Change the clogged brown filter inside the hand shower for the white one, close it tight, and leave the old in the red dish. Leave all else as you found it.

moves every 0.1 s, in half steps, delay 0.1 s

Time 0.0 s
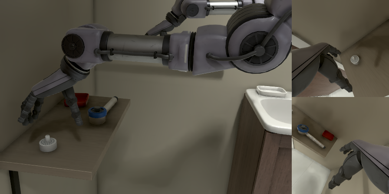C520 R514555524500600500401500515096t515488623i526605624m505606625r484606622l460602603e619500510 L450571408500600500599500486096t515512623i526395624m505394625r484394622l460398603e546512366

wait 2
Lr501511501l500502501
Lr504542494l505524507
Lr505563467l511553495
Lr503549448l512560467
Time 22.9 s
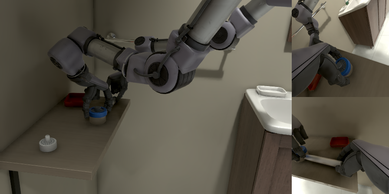C520 R476595506485579440403499523015t515532623i522561624m505562625r488543555l472540551e568528487 L467589464499600500428499430070t515496624i524411625m505411626r489460565l473463558e515536408

L501498498498606499500t500492500i499506500m500505500
L503498499498584499500t500495500i500505500m500505500
L503498499498540499500t500495500i500505500m500505500
Lt500496500i500501500m500505500
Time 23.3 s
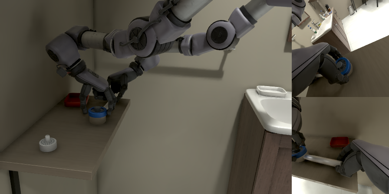C520 R476595506485579440403499523015t515532623i522561624m505562625r488543555l472540551e568528487 L467589464500600501400500495059t515490624i524416625m505416626r489460566l473463560e506520424

L501500498500500500500i500499500
L501500498500476500500t501488499i500506499m500506498r500500499l500500499
L501500498500434500500t502475496i499513499m500512497r500500497l500500497
L503502499500406500500t503465492i499518498m500518495
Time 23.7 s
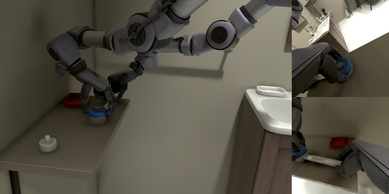C520 R476595506486579440403499523015t515532623i522561624m505562624r488543555l472540551e568528487 L467589464500600500400500493055t515488624i524417625m505418626r489460566l473462560e506521424

L503500499500396500500t502468493i499516498m500516496r500500497l500500497
L503500499501392498500t503470493i499517498m500517496r500500497l500500498
L503500499501394498500t503474495i499514499m500514497l500500498
L502500501502392501500t503478496i499512499m500512497r500500497l500500498
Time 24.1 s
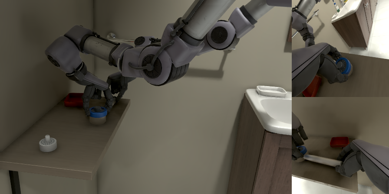C520 R476595506485579440403499523015t515532623i522561624m505562625r488543555l472540551e568528487 L467589464500600499430499429052t514486624i524419625m505419625r489460562l473462556e515536408

L502500501502392501500t502483497i499510499m500510498l500499498
L502500501502396501500t502486498i499508499m500508498r500499497l500499498
L502500501500394500500t502488499i500506500m500507499l500499498
L502500501500418500500t501493500i500503500m500504500r500500499l500500499
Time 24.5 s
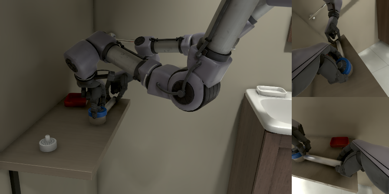C520 R476595506486579440403499523015t515532623i522561624m505562624r488543555l472540551e568528487 L467589464500600500500500400053t515487624i524419625m505419625r489460558l473462553e533545399

Lt500499500i500500501m500500501r500501502l500501501
Lt500499500i500499500m500499500r500501502
Lt500499500
L502502501499524502500t500499500i500499499m500499499
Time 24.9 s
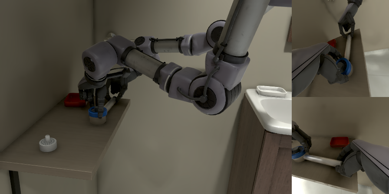C520 R476595506485579440403499523015t515532623i522561624m505562625r488543555l472540551e568528487 L467589464501600501536500407056t515489624i524418626m505418626r489460559l473462553e543547401

L502502501499564502500t500501500i500498500m500498500
L499500497500594500500t500504500i500495500m500495500
L499498497500606500500t500508500i501494500m500494500r500500503l500500503
L499498497501606498500t500506500i500496500m500496500r500500505l500500504
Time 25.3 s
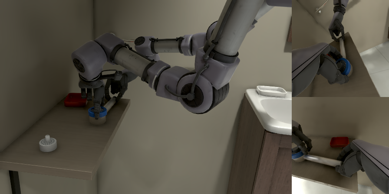C520 R476595506485579440403499523015t515532623i522561624m505562625r488543555l472540551e568528487 L467589464500600500497500400061t515491624i524415626m505416626r489460559l473462554e533545400

L501500498501606498500t500502500i500499500r500500505l500500504
L499500497500608500500t500499500r500500504l500500503
L500498500500608500500
L500498500498606499500
